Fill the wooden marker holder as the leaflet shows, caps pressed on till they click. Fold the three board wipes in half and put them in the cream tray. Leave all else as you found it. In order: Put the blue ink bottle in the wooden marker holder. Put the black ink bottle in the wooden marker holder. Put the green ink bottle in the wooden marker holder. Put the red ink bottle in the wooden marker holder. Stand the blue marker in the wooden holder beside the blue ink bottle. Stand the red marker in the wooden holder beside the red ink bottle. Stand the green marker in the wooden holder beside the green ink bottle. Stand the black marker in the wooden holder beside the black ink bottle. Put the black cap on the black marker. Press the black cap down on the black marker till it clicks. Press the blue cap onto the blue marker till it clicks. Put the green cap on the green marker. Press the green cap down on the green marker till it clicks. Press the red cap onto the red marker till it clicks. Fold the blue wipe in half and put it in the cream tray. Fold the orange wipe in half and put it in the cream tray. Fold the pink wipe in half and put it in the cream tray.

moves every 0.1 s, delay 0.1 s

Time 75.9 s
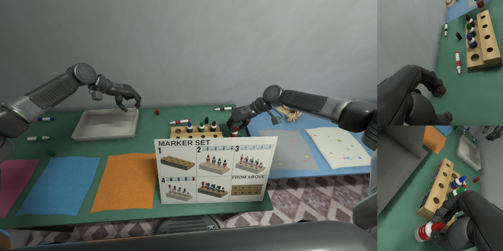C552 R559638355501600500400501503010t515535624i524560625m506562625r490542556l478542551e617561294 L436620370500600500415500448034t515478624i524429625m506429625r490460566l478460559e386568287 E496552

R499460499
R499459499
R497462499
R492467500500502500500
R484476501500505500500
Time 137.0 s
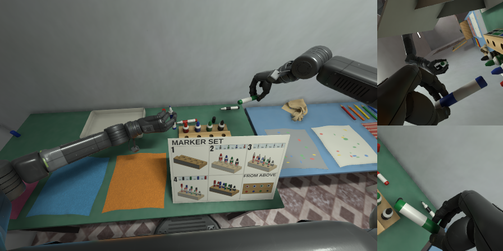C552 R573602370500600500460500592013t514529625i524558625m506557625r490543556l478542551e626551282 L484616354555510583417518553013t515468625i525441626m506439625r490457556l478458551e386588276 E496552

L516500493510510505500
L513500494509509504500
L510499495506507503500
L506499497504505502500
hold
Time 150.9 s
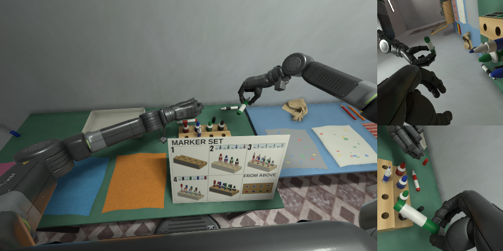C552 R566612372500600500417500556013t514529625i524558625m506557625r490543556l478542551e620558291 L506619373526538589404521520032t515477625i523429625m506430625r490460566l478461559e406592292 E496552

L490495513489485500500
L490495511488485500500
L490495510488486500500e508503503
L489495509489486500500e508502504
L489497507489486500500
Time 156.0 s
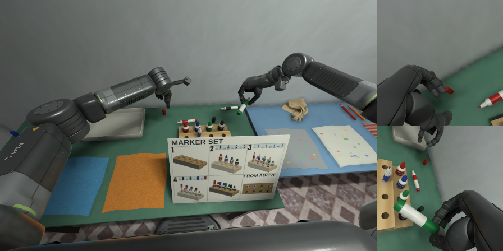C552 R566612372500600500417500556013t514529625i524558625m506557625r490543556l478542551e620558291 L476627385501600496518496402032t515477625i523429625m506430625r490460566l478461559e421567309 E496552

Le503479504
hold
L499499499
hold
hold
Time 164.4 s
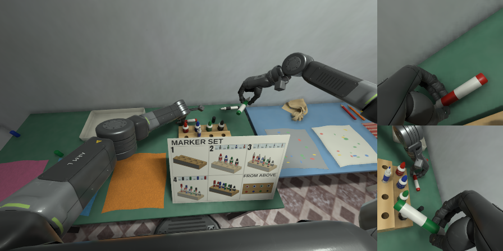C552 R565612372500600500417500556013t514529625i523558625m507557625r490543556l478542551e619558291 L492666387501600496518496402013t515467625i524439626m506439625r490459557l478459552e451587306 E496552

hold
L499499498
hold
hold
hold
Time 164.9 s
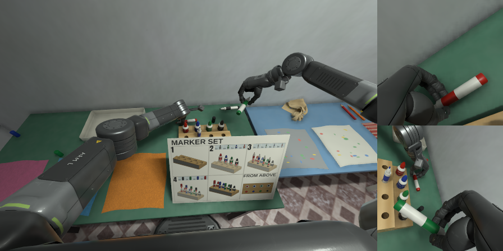C552 R565612372500600500417500556013t514529625i523558625m507557625r490543556l478542551e620558291 L492666387501600496518496402013t515468625i524439626m506439625r490458556l478458551e451587306 E496552

L499498499
L499497499
L499495499
L499493499
L499491499
L500490498
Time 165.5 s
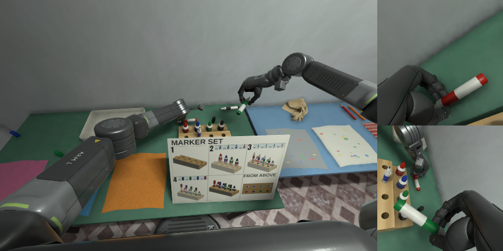C552 R565612372500600500417500556013t514529625i523558625m507557625r490543556l478542551e619558291 L492664387501600496518496402013t515468625i524439626m506439625r490458556l478458551e450586306 E496552

L499491498
L499492498
L499494499
L500495499
hold
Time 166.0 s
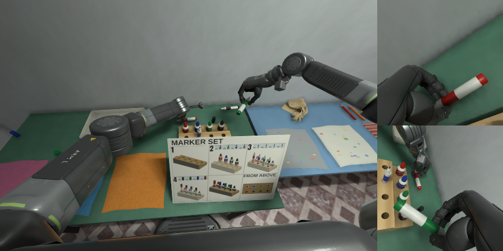C552 R565612372500600500417500556013t514529625i523558625m507557625r490543556l478542551e620558291 L492662387501600496518496402013t515468625i524439626m506439625r490458556l478458551e448585307 E496552

hold
hold
L498496499
L498491499
L498484499
L498477498
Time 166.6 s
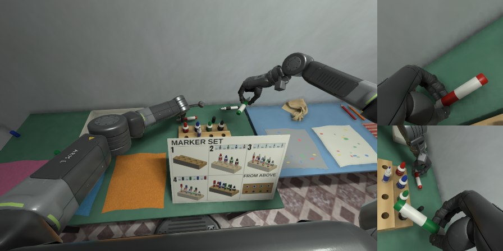C552 R565612372500600500417500556013t514529625i523558625m507557625r490543556l478542551e620558291 L492659387501600496518496402013t515468625i524439626m506439625r490458556l478458551e446584308 E496552

L497472498
L496468499
L497466499
L497466499e490481506
L496466498
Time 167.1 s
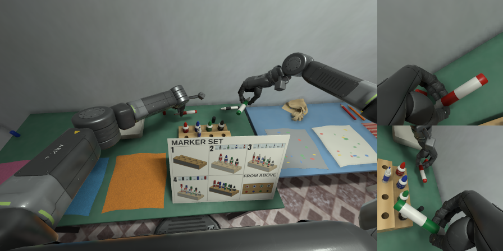C552 R566612372500600500417500556013t514529625i523558625m507557625r490543556l478542551e620558291 L491644387501600496518496402013t515468625i524439626m506439625r490458556l478458551e439577310 E496552

L496466499
L495469500501502501500t502485495m500509496r500499499
L495473502503504502500
L493481504505507503500
L492487506508509504500
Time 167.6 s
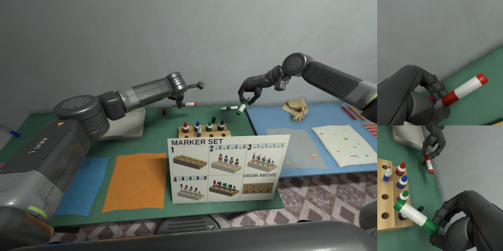C552 R566612372500600500417500556013t514529625i523558625m507557625r490543556l478542551e620558291 L488631388499600500513500401013t516468625i524439626m507439625r490457556l478458551e433570311 E496552

L492491507510511505500
L492492508511512505500
L493493507511513506500
L494493507512513506500e488496498
L496492506512513506500
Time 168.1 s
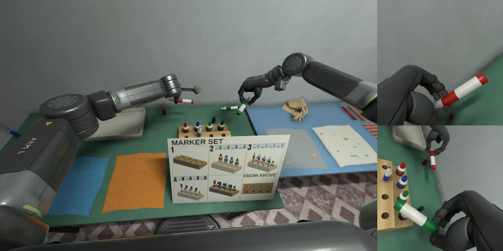C552 R566612372500600500417500556013t514529625i523558625m507557625r490543556l478542551e620558291 L485627393491598519492518402013t516468625i524439626m507439625r490457556l478458551e427569310 E496552

L495492506512513506500
L497492504512513506500
L497491503512513505500
L498491502511513505500
L498491502511513506500
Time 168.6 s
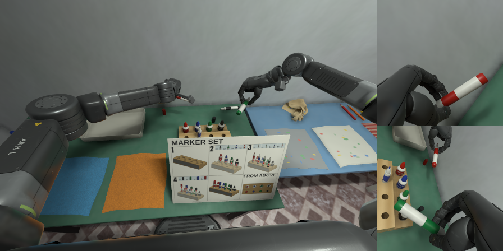C552 R566612372500600500417500556013t514529625i523558625m507557625r490543556l478542551e620558291 L484623397488591540469535412013t516468625i524439626m507439625r490457555l478458551e420568309 E496552

L500491500512513506500
L501491499512513506500
L501491498512513505500
L501491497511513505500e490502496
L502491496512513506500e489502495
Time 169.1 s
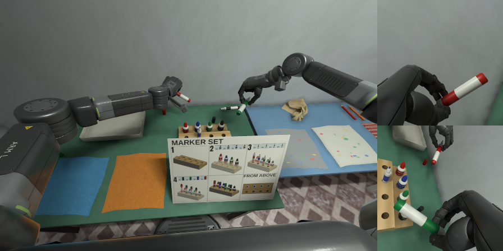C552 R566612372500600500417500556013t514529625i523558625m507557625r490543556l478542551e620558291 L485620398490581557449545427013t516468625i524439626m507439625r490457555l478458551e416569307 E496552

L502490495512513506500e490503495
L503492493512513506500e490507494
L503491492511513505500
L503493491511513506500
L503492490512513506500
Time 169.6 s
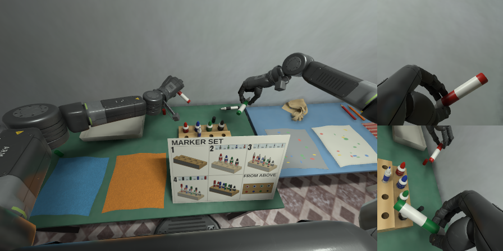C552 R566612372500600500417500556013t514529625i523558625m507557625r490543556l478542551e620558291 L487615395497566575429551452013t516468625i524439626m507439625r490457555l478458551e409572303 E496552

L504492489512513506500
L504493487512513505500
L504493486512513505500
L504495485512513505500
L504494484511513506500
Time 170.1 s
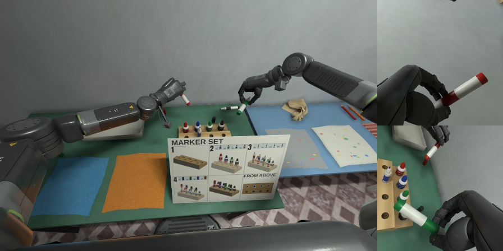C552 R566612372500600500417500556013t514529625i523558625m507557625r490543556l478542551e620558291 L490611390510550586416551480013t516468625i524439626m507439625r490457555l478458551e404579298 E496552

L504495483511513506500
L504495481512513506500
Rt500517495i500497499m499490495 L505498480512513505500
L503498479512513506500
L501499479512513506500
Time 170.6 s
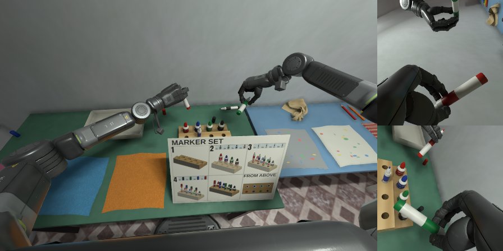C552 R566612372500600500417500556013t514529625i524558625m507557625r490543556l478542551e620558291 L493609381525535590410543508013t516468625i524439626m507439625r490457555l478458551e403596287 E496552

L500499478512513506500
L500501477512513506500
L501500477512513506500
L501501476512513505500
L500502474512513505500
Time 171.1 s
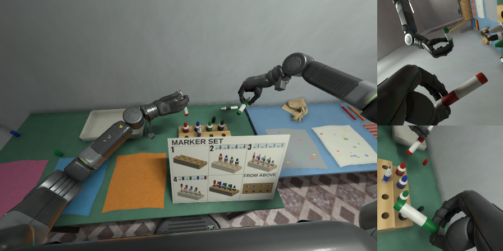C552 R566612372500600500417500556013t514529625i524558625m507557625r490543556l478542551e620558291 L494610371542520589411529535013t516468625i524439626m507439625r490457555l478458551e408611275 E496552

L499503474512513505500
L498504474511513506500
L498505474511513506500
L497508474511512506500
L498511477510511505500
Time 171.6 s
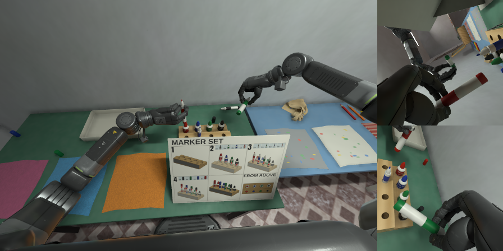C552 R566612372500600500417500556013t514529625i524558625m507557625r490543556l478542551e620558291 L494612358559509580419511558013t516468625i524439626m507439625r490457555l478458551e406614269 E496552

L499516481508509504500
L501520487505506503500e507508493
L503526493t501486496m499509495
L505529497501501500500
L506528499
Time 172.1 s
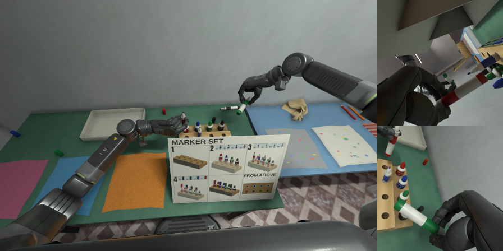C552 R566612372500600500417500556013t514529625i524558625m507557625r490543556l478542551e620558291 L496623352566505575425503566013t516468625i524439626m507440624r490457555l478458551e410618265 E496552

L505524499
L503517499
L502511499
L500504499500500501500
hold
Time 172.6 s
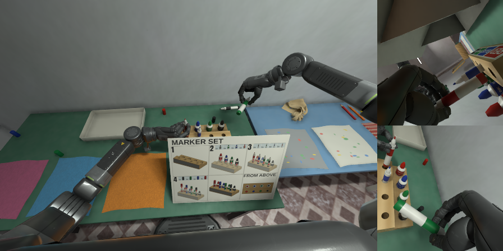C552 R566612372500600500417500556013t514529625i524558625m507557625r490543556l478542551e620558291 L498631352566505575425503566013t516468625i524440626m507440624r490457555l478458551e414620264 E496552

L499499499
hold
Lm499507497
L499499499
hold
L498500499
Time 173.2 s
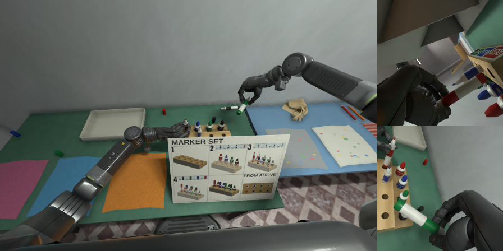C552 R566612372500600500417500556013t514529625i524558625m507557625r490543556l478542551e620558291 L498631352566505575425502566013t516468625i524440626m506440624r490457555l478458551e413620265 E496552

L498501499
L498502499
L499502499
L499502499
hold
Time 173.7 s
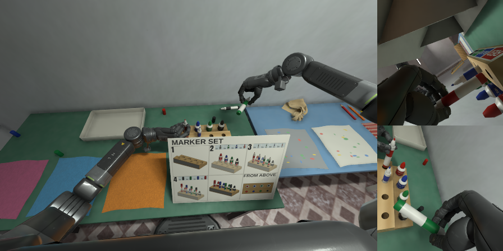C552 R566612372500600500417500556013t514529625i524558625m507557625r490543556l478542551e620558291 L497632352566505575425502566013t516468625i524440626m506440624r490457555l478458551e414620264 E496552

L498500499
hold
hold
hold
L499500499
L499502499
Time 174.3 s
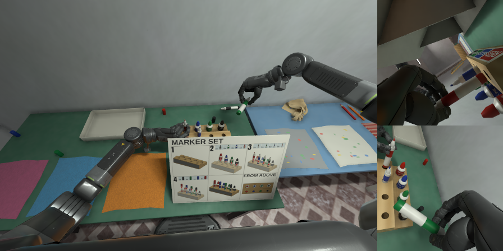C552 R566612372500600500417500556013t514529625i524558625m507557625r490543556l478542551e620558291 L497633352566505575425502566013t516468625i524440626m506440624r490457555l478458551e414620264 E496552

L500503499
L500503499
L499503499
L499504499t500485495
L499504499
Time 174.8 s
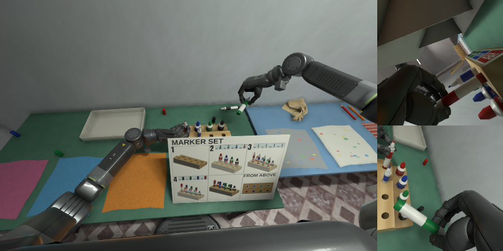C552 R566612372500600500417500556013t514529625i524558625m507557625r490543556l478542551e620558291 L497635352566505575425502566013t516468625i524440626m506440624r490457555l478458551e415621264 E496552

L499503499
L499503499
L500503499
L500504499
L499504499
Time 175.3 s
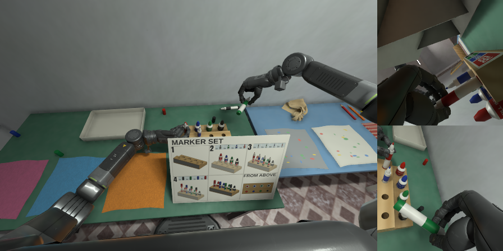C552 R566612372500600500417500556013t514529625i524558625m507557625r490543556l478542551e620558291 L497637352566505575425502566013t516468625i524440626m506440624r490457555l478458551e416621264 E496552

L499504499
L499503499
L499502499
hold
L499500499
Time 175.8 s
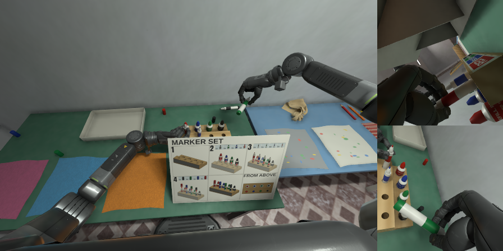C552 R566612372500600500417500556013t514529625i524558625m507557625r490543556l478542551e620558291 L497639352566505575425502566013t516468625i524440626m506440624r490457555l478458551e416622264 E496552

hold
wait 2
Lt500492498i499504499m500503499
Lt501500500i500501500m500501500
Rt501517495m499491496 Lt500501500i500499500m500499500
Lt500502500i500498500m500498500
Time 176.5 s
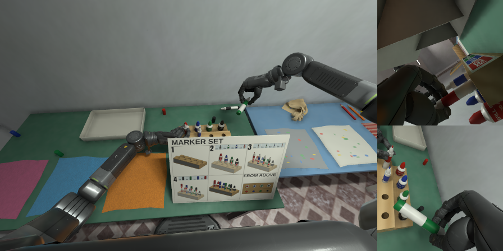C552 R566612372500600500417500556013t515529625i524559625m507557625r490543556l478542551e620558291 L497639352566505575425502566016t516470625i524439626m506439625r490457555l478458551e416622264 E496552

Lt500501500i500497500m500497500
Lt500502500i500497500m500497500
Lt499506500i500493500m500493500r500501504l501502502
Lt499505499l500501503
Lr500502507l501502506
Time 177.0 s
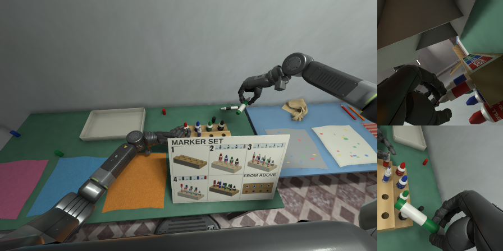C552 R566612372500600500417500556013t515529625i524559625m507557625r490543556l478542551e620558291 L497639352566505575425502566028t515475625i524432626m507432625r490458558l478459553e416622264 E496552

Lr500501504l500501504
Lr500500502
Lr500500502l500500502
Lm500500501
hold
Lr500500502l500500501
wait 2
L498496499r500501501l501500501
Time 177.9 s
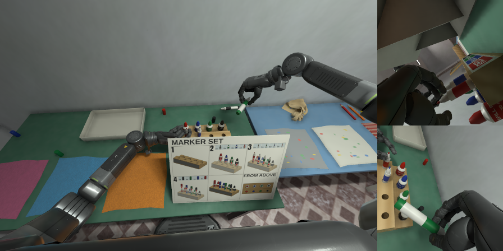C552 R566612372500600500417500556013t515529625i524559625m507557625r490543556l478542551e620558291 L497639352566505575425502566030t515476624i524430626m507431626r490459565l478460558e416622264 E496552

L497491499
L496483499
L496476499500500499500l500501500
L495470501500498498500
L495468504500497497500
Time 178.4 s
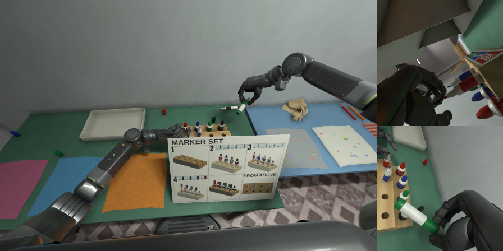C552 R566612372500600500417500556013t515529625i524559625m507557625r490543556l478542551e620558291 L496632353566505575424503566030t515476624i524430626m507431626r490460566l479461559e413620264 E496552

L496467508500496495500
L496468511500495494500
L495470515499493492500
L495472519498491491500
L494474522497490490500
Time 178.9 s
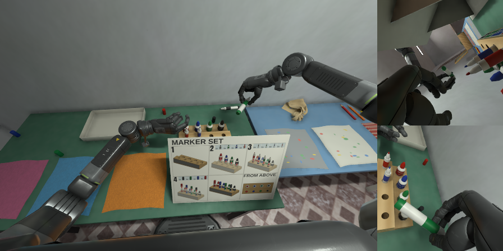C552 R566612372500600500417500556013t515529625i524559625m507557625r490543556l478542551e620558291 L494617358559500581420511558030t515476624i524430626m507431626r490460566l479461559e412619266 E496552

L493474524497489489500
L492476525496489489500
L491477525496488489500
L490478526495488490500
L488478526494488490500
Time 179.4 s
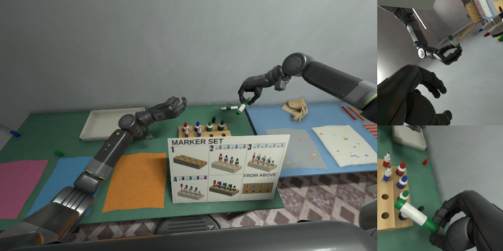C552 R566612372500600500417500556013t515529625i524559625m507557625r490543556l478542551e620558291 L490606371542497591414529541030t515476624i524430626m507431626r490460566l479461559e417619269 E496552

L487480526493488490500
L486482525492487489500
L486485525490487490500
L486486525489488490500
L486490523489489491500
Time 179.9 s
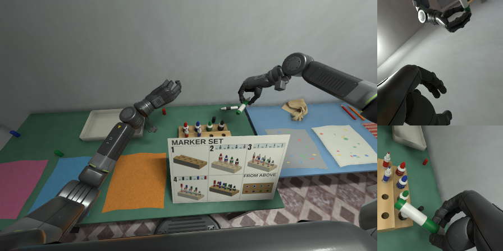C552 R566612372500600500417500556013t515529625i524559625m507557625r490543556l478542551e620558291 L483598385523505597414548518030t515476624i524430626m507431626r490460566l479461559e418616275 E496552

L487493522488489492500
Rt499516495i499495499 L488495520487489493500
L489496518486490493500
L489499516485491493500
L490501514485492494500
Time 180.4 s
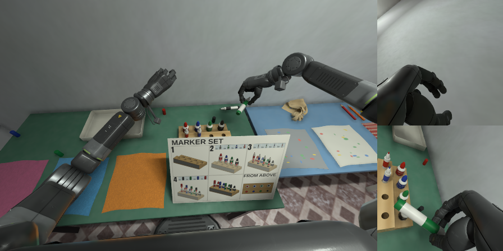C552 R566612372500600500417500556013t515529625i524558626m507557625r490543556l478542551e620558291 L477596396507525597420560491030t515476624i524430626m507431626r490460566l479461559e409603284 E496552

L492504512484493494500
L494506509483493495500e485454523
L495507507482494496500
L496507504482495497500
L499509501482497497500
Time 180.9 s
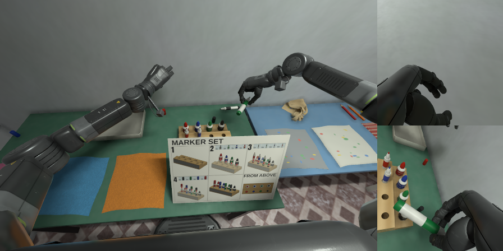C552 R566612372500600500417500556013t514529625i524558626m507557625r490543556l478542551e620558291 L474600401500550586428560465030t515476624i524430626m507431626r490460566l479461559e402583295 E496552

L501509498482497498500
L502509495481498498500
L504508493481499498500
L505508490481501499500
L507508487481502499500
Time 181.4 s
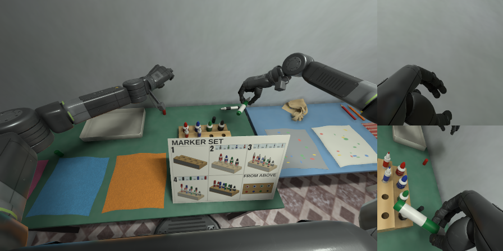C552 R566612372500600500417500556013t514529625i524558626m507557625r490543556l478542551e620558291 L475606399499574567432549445030t515476624i524430626m507431626r490460566l479461559e402565301 E496552

L507506485481502500500
L508506482480503500500
L508504480481504501500e520445510
L509503478481505501500
L507501478483504501500e527448505
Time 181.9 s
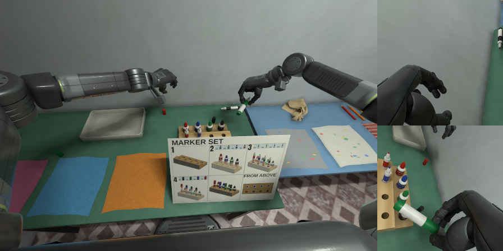C552 R566612372500600500417500556013t514529625i524558626m507557625r490543556l478542551e620558291 L479611390501591541428529437030t515476624i524430626m507431626r490460566l479461559e410541306 E496552

L504499482486503501500e518467501
L504499481487504500500e506489500
L506498477486506500500e496506500
L507498472484507501500
L506496472484508501500
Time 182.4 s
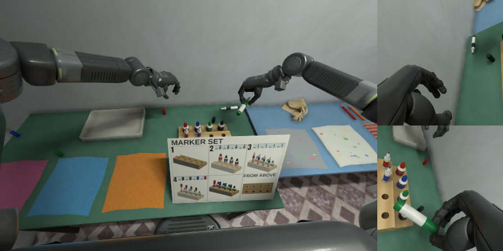C552 R566612372500600500417500556013t514529625i524558626m507557625r490543556l478542551e620558291 L482611380501598518423512438030t515476624i524430626m507431626r490460566l479461559e412535306 E496552

L505495475486507501500
L503495482491506501500
L502497487494504501500
hold
hold
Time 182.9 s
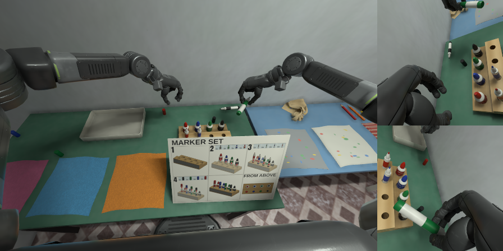C552 R566612372500600500417500556013t514529625i524558626m507557625r490543556l478542551e620558291 L484610370500600500417500444030t515476624i524430626m507431626r490460566l479461559e411538305 E496552

hold
B500500501
B499497509
B496493523
B494487540
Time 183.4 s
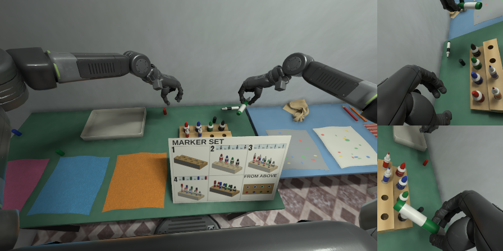C552 R566612372500600500417500556013t514529625i524558626m507557625r490543556l478542551e621558290 L484610370500600500417500444030t515476624i524430626m507431626r490460566l479461559e411538305 E496552

L501498497 B492483553
B491479564
B490478570
B490477574
B491477574
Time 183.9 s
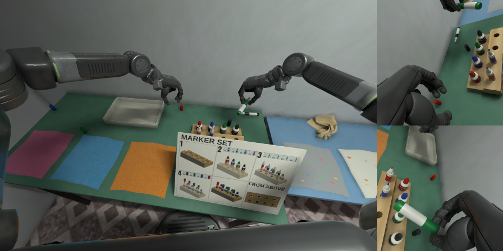C552 R566612372499600500417500556013t514529625i524558626m507557625r490543556l478542551e620558291 L484609370500600500417500444030t515476624i524430626m507431626r490460566l479461559e410538306 E496552

R498499499500500499500 B491478568
B492481559
B493485547
B495489534
B497495518
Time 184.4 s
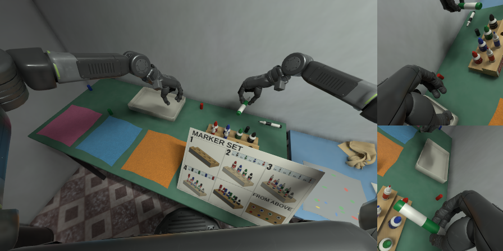C552 R565612372500600500417500556013t514529625i524558626m507557625r490543556l478542551e619558291 L484610370500600500417500444030t515476624i524430626m507431626r490460566l479461559e410538306 E496552

hold
hold
hold
hold
hold
